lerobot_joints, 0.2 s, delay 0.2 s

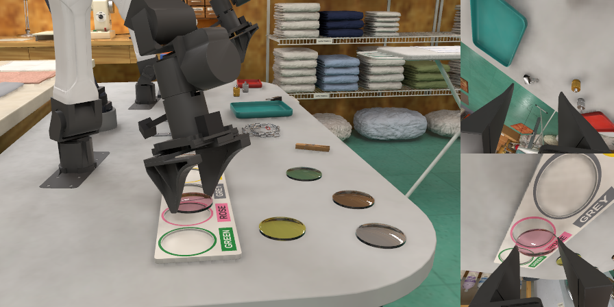R joints -40 6 118 37 90 1, 305 -507 32, 25 -20 -95, 66 75 1, 64. L joints -9 -13 117 51 83 26, 343 305 127, 44 -5 -90, -49 83 -29, 75. Camera 393 -1111 303, -4 95 -32, 100 4 -1
{"right_j1.pos": -40.5, "right_j2.pos": 6.2, "right_j3.pos": 118.4, "right_j4.pos": 36.7, "right_j5.pos": 89.7, "right_j6.pos": 1.0, "right_grip.pos": 85, "left_j1.pos": -9.1, "left_j2.pos": -13.0, "left_j3.pos": 116.8, "left_j4.pos": 50.9, "left_j5.pos": 83.0, "left_j6.pos": 26.0, "left_grip.pos": 100}

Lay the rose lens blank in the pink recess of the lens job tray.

{"right_j1.pos": -40.8, "right_j2.pos": 6.3, "right_j3.pos": 120.5, "right_j4.pos": 34.2, "right_j5.pos": 89.9, "right_j6.pos": 0.6, "right_grip.pos": 81, "left_j1.pos": -9.1, "left_j2.pos": -13.0, "left_j3.pos": 116.8, "left_j4.pos": 50.9, "left_j5.pos": 83.0, "left_j6.pos": 26.0, "left_grip.pos": 100}
